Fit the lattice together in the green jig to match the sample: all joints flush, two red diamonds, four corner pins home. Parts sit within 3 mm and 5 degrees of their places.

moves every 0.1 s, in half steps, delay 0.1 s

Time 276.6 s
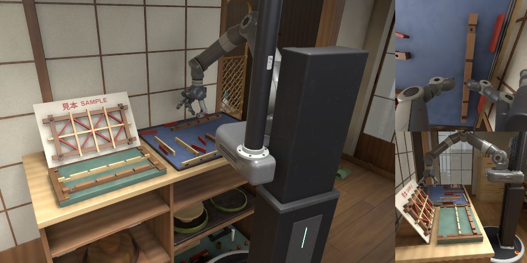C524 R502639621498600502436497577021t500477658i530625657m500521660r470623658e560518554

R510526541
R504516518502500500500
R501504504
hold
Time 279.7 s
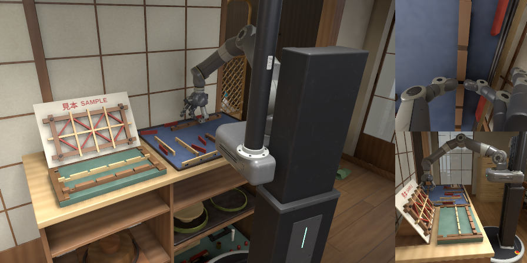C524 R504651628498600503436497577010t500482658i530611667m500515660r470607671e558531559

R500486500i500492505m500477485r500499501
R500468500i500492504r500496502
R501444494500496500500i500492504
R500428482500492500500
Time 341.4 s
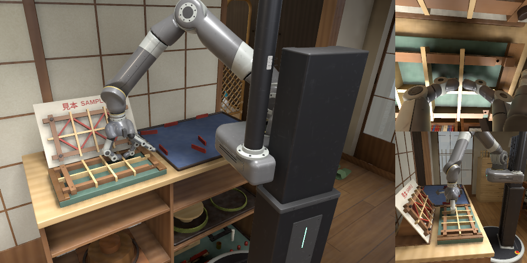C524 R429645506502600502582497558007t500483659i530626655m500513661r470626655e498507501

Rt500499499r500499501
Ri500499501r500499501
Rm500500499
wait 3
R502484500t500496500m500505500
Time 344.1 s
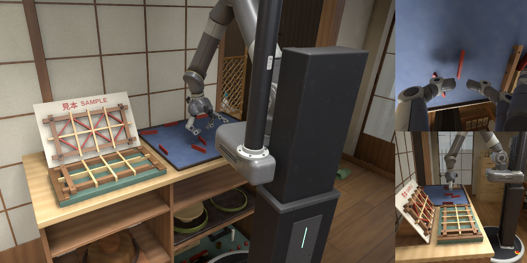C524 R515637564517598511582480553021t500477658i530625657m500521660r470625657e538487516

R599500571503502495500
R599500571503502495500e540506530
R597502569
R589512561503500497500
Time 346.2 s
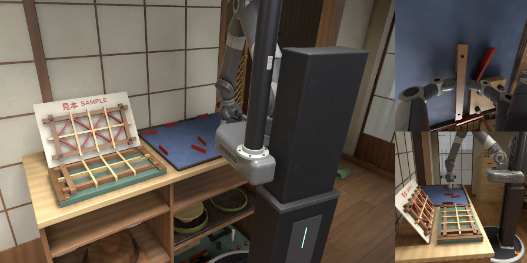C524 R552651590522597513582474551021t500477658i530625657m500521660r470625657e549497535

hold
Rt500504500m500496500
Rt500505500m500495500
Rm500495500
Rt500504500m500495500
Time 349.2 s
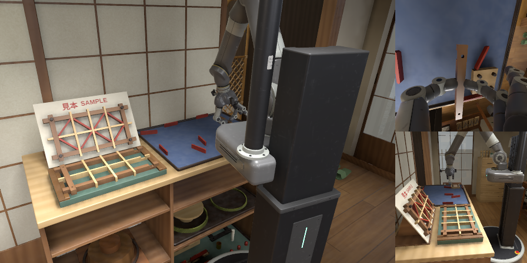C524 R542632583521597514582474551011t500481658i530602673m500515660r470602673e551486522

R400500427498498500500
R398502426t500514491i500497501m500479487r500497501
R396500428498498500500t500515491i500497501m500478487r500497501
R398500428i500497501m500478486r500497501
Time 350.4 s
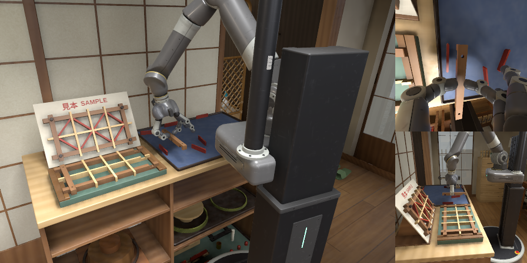C524 R473632535519597513580477555011t500481659i530596676m500515660r470595676e522489505

R401500429499498502500
R406502432e452532487
R423512444
R445524460
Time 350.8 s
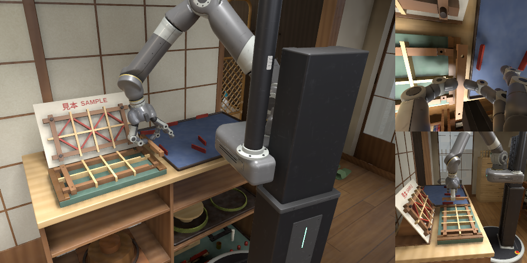C524 R452633519519597513580477555011t500481659i530596676m500515660r470595676e510495501

R470528476
R486526491
R496514499
hold
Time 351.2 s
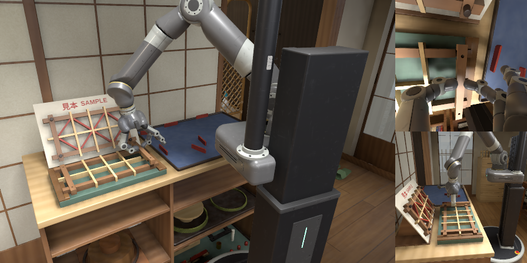C524 R446639515519597513580477555011t500481659i530596676m500515660r470595676e503501499

hold
hold
hold
Rt500515490i500513493r500513493
hold
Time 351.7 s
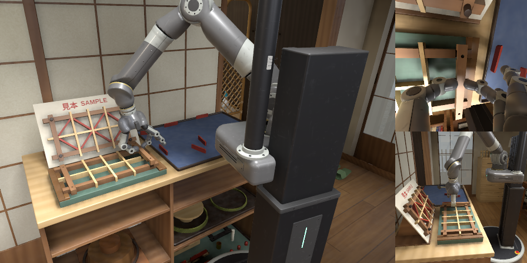C524 R446639515518597513580478556011t500481659i530596676m500515660r470595676e503501500

Ri500513492r500513492
Ri500513491r500513492
Ri500512491r500513491
Ri500511492r500511492
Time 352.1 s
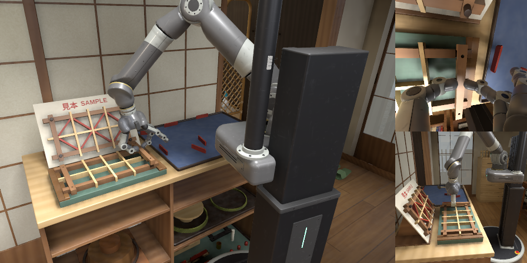C524 R446639515518598513580478556011t500481658i530614665m500515660r470613666e503501500

Rr500509492
Ri500505496
hold
hold
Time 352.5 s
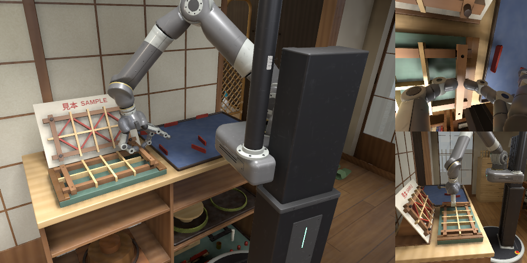C524 R446639515518598513580478556011t500481658i530623658m500515660r470624657e503501500

R500502500500500498500
R500508500503498495500
R500510500
R500510498501500498500
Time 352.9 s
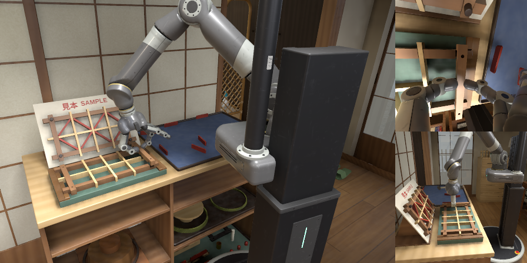C524 R446639515520597514579476556011t500481658i530624657m500515660r470624656e502502499

R500510500
R500510502
R500510500
R502508500
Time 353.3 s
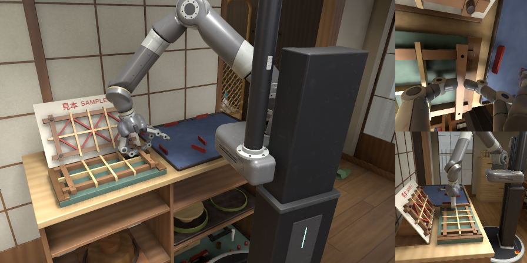C524 R446642515521597514579475556011t500481658i530624657m500515660r470624656e500504499

R500508500
R500508500
R500508500
R500510500
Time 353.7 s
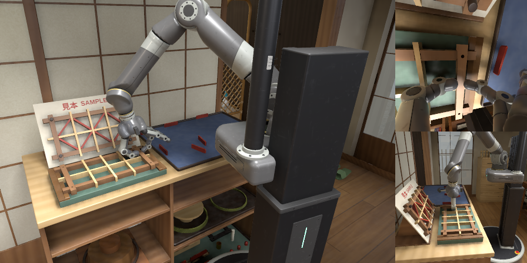C524 R446644515521597514579475556011t500481658i530624657m500515660r470624656e499505499

R500508500
R500504500
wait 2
Rt500509495i500501499m500487493r500500501
Rt500501500i500501500m500498500r500500501
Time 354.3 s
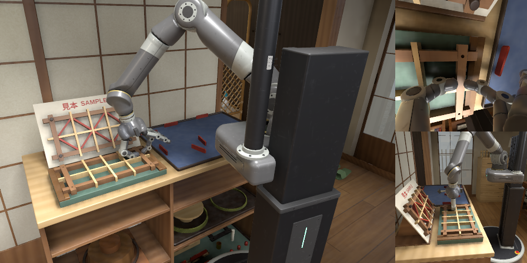C524 R446645515521597514579475556011t500481658i530624657m500515660r470624656e498506499

Rt500499500i500499500m500501500r500499500
Rt500497500i500499501m500503500r500500499
Rt500495500m500504500r500500499
Rt500495500m500505500
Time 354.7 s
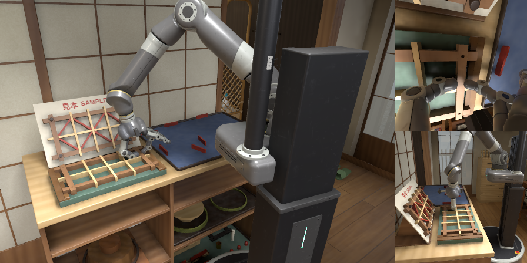C524 R446645515521597514579475556013t500480659i530623658m500516661r470624657e498506499

Rt500497500
Rt500499499r500500501
Ri500501500r500499501
Rr500500501
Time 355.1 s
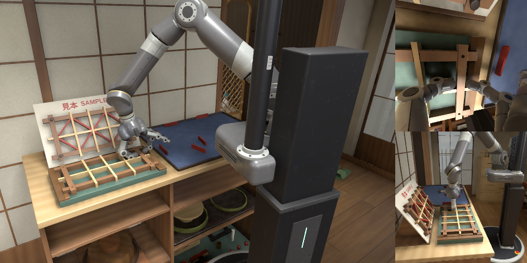C524 R446645515521597514579475556021t500476658i530624657m500521661r470624656e498506499

hold
hold
Ri500501499
hold
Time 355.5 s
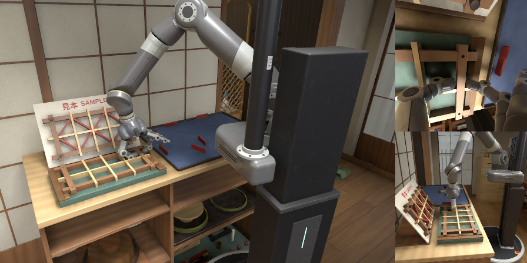C524 R446645515521597514579475556021t500476657i530624658m500521661r470625657e498506499

hold
R502484500m500499499
R502468501t500504499i500500499m500493497r500499501
R513462511t500503500i500501498m500496499r500500499
R528468522500502502500t500504499i500501499m500495498r500499500
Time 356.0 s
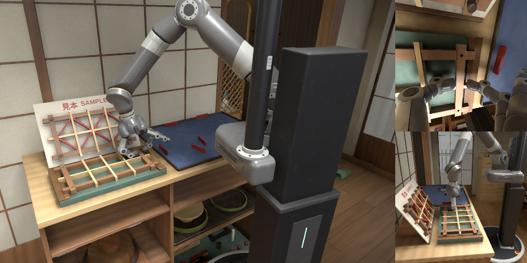C524 R446642515520597514579475556019t500477657i530623659m500519660r470624657e500504499

R551482541499502502500t500508496i500500499m500488494r500497503
R571492557497504503500t500500501i500505496m500499500r500503497
R585498572495506505500t500504498i500503498m500494498r500502498e559470541
R593500579494506508500t500499502i500505496m500507504r500504496e566470546
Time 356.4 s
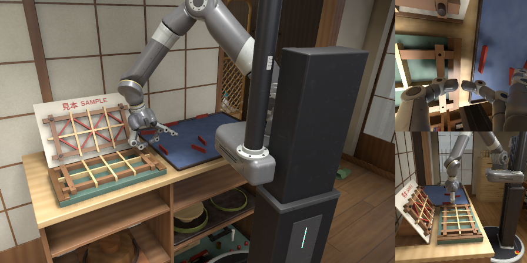C524 R456637524519597513581477554004t500483656i530618663m500510656r470620661e508497502

R597500580494508508500i500504496e568472543
R599498579494510510500m500506503
R597498580494510510500t500499501i500503497
R597498580494510510500i500505496
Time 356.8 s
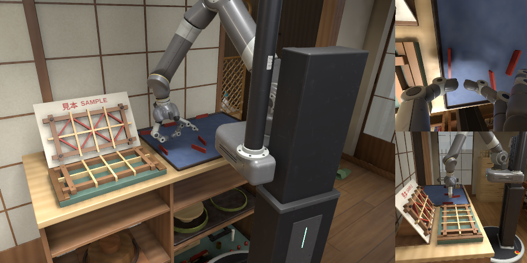C524 R477637541513599508585485550011t500482657i530622660m500516659r470624657e524490511

R597500580494508510500
R597502580496506507500i500502498
R587512572497506505500e560504543
R572520559497506505500
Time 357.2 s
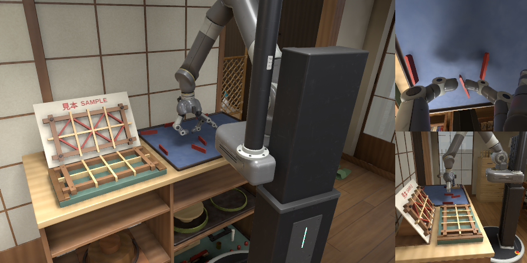C524 R499637558506600503589493546012t500481658i530625657m500516660r470624657e539488519

R551526541
R531524526500502502500
R513514511
hold
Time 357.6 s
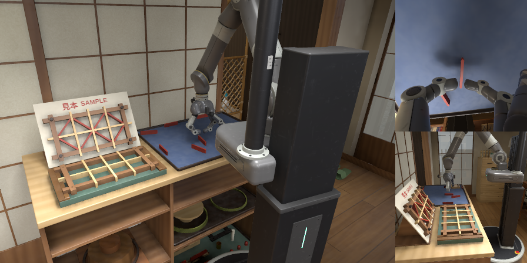C524 R511643568503600501590497543012t500481658i530625657m500516660r470624657e547491528

hold
hold
hold
hold
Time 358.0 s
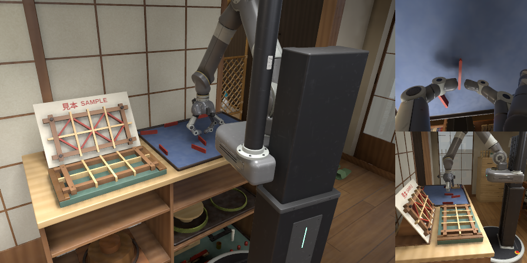C524 R511643568503600502590497543012t500481658i530625657m500516660r470624657e547491528

R500512500
R500524498
R500530500
R500528500
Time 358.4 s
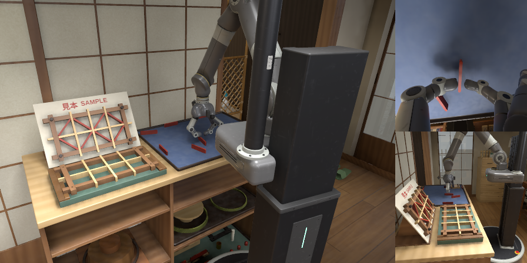C524 R511647568503600502590497543012t500481658i530625657m500516660r470624657e546493529

R500520500
R500512498
R500504500
hold
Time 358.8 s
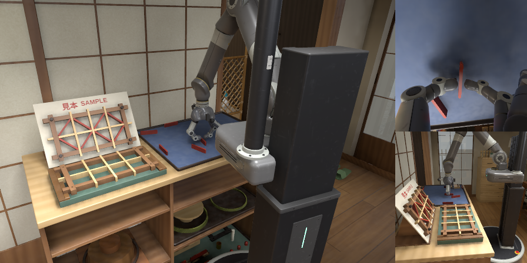C524 R511650568503600502590497543012t500481658i530625657m500516660r470624657e543495532

hold
Rt500504500m500496500
Rt500505500m500495500
Rt500505500
Rt500504500m500495500
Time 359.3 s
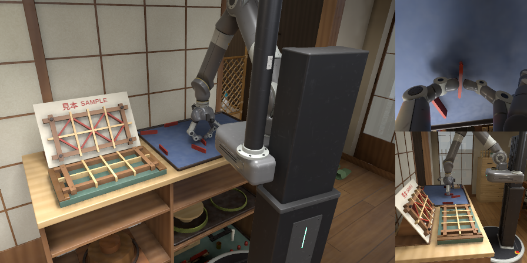C524 R511650568503600502590496543005t500485658i530625657m500513660r470624657e543495532

Rt500504500m500495500
Rt500499500m500499500
Rt500502498i500497502m500496497r500498502
R500502500i500495504r500495504
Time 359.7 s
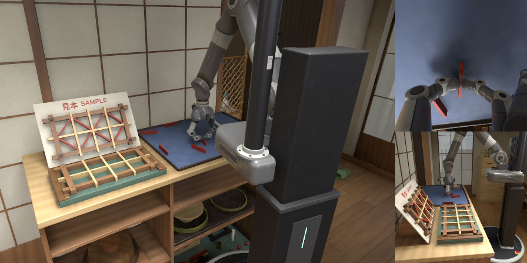C524 R511650568503600502590496543001t500486659i530625657m500511661r470624657e543495531

Rt500504498i500495504m500495498r500495505
Ri500496504r500495504
Ri500496503m500495498r500496503
R500500500t500504498i500496503m500494497r500499501
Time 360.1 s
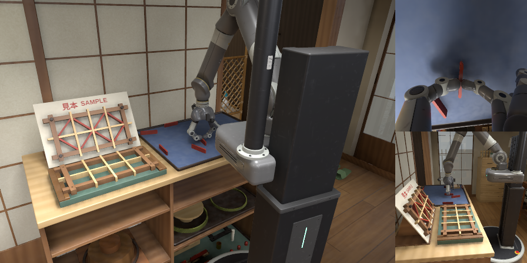C524 R511650568503600502590496543000t500487658i530619662m500510660r470618663e543495532

R500488500m500493497r500503497
R500470500t500505497i500497502r500504497
R497444495i500496503m500492496r500501499
R489428488500498500500t500506496i500496503m500491495r500497502
